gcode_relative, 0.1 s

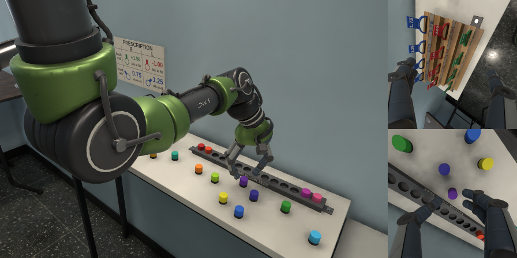R 482 -336 50, -2 3 -100, -56 83 3, 37, tips 0 -27 146, 12 26 147, -12 26 147. L 482 221 99, 48 0 -88, -88 0 -48, 126, tips 0 75 145, 12 -74 147, -12 -74 147. Base. Camera -77 -451 472, 79 38 -48, 45 -89 3

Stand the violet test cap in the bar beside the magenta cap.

T1 G91 G1 X0.7 Y-0.1 Z-6.7 A0.0 B0.0 C0.0 S30.2
T1 M100 (thumb) 0.0 5.9 0.0
T1 M100 (index) 0.0 -5.7 0.1
T1 M100 (middle) 0.0 -5.3 0.0
